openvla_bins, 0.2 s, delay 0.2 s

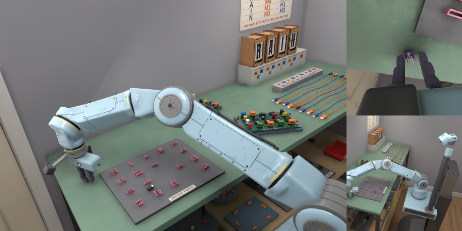R -286 192 875, 8 88 47, 87 17 -47, 26. Base. Camera 577, -8 -88 -47

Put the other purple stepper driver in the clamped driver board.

128 128 128 128 128 128 91 128 128 128
